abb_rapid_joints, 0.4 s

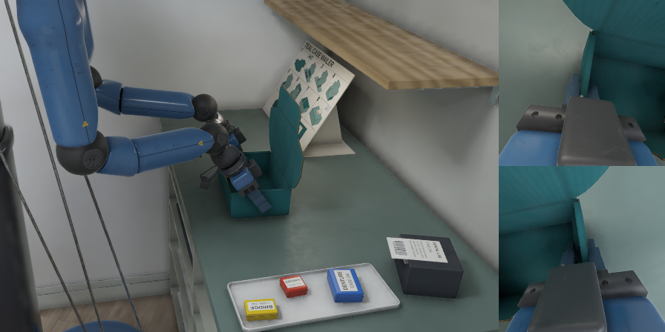R joints -26 -1 88 -21 -57 35, 517 -79 37, 58 -5 -81, -6 -100 2, 25. L joints -12 -3 88 -6 -52 11, 531 139 28, 57 -3 -82, -6 -100 0, 13. Torso joints 832. Base. Camera 159 -1195 735, 24 86 -45, 97 -25 5
T_ROB_R: MoveAbsJ [-25.6,-1.4,88.2,-20.5,-57.0,35.3], vmax, fine, tool0;
T_ROB_R: g_MoveTo 25.2;
T_ROB_L: MoveAbsJ [-11.8,-2.7,88.4,-5.9,-51.5,10.6], vmax, fine, tool0;
T_ROB_L: g_MoveTo 13.1;
Set_torso [831.9];
Set_base [0.0,0.0,0.0];

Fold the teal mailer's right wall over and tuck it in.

T_ROB_R: MoveAbsJ [-26.5,-0.1,86.0,-24.8,-59.5,36.1], vmax, fine, tool0;
T_ROB_R: g_MoveTo 7.3;
T_ROB_L: MoveAbsJ [-11.8,-2.6,87.2,-6.1,-50.3,10.9], vmax, fine, tool0;
T_ROB_L: g_MoveTo 3.3;
Set_torso [831.1];
Set_base [-0.1,-0.2,0.0];
